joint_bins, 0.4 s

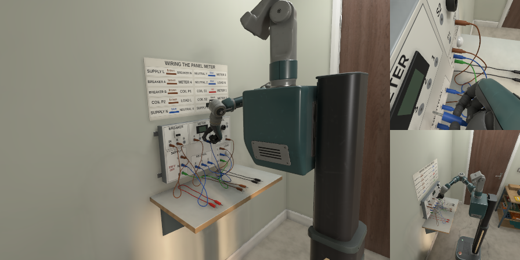R joints 109 48 -112 115 -109 79 1, 563 -153 236, 55 41 -73, -5 -85 -52, 1, tips 16 35 106, 18 56 108, 6 45 62, -10 43 55, -22 42 51. Torso joints 721. Base. Camera -235 580 474, 76 -63 -15, -64 -76 -6

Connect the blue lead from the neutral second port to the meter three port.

127 130 128 127 126 124 122 1 128 128 128 128 128 128 128 128 128 128 128 128 128 128 128 128 128 128 128
